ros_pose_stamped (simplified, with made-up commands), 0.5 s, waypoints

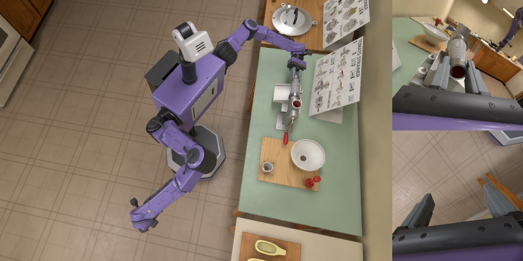R 247 -568 168, 0 0 -100, 0 100 0, 94. L 399 487 170, 43 -90 0, -85 -40 35, 30. Base. Camera 486 -447 1378, -27 27 -93, 79 61 -5
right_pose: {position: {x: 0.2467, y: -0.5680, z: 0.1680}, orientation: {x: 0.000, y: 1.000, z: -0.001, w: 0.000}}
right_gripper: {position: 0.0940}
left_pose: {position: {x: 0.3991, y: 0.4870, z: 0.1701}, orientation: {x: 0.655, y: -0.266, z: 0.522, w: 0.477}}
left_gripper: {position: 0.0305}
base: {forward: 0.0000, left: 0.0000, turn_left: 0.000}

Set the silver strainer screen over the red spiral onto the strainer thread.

right_pose: {position: {x: 0.2470, y: -0.5679, z: 0.1680}, orientation: {x: 0.000, y: 1.000, z: -0.001, w: 0.000}}
left_pose: {position: {x: 0.4040, y: 0.4764, z: 0.1708}, orientation: {x: 0.656, y: -0.263, z: 0.524, w: 0.475}}
left_gripper: {position: 0.0206}
